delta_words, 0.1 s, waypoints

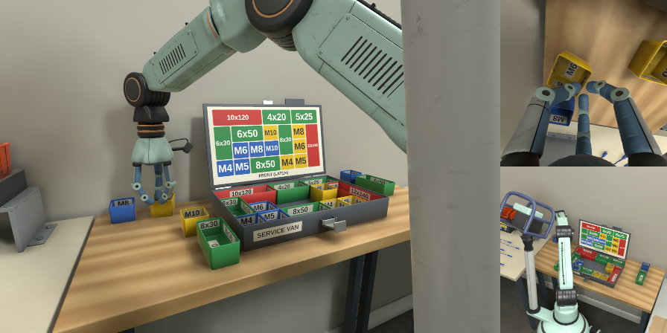R -228 214 570, 0 100 -1, 17 -1 -99, 12, tips 0 -13 147, 12 7 147, -13 8 147. Base. Camera 268, 0 23 97, 100 0 0

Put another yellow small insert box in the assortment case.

R down 8 tipaway 0 close 6t500502500i497498500m502499500 B500500500
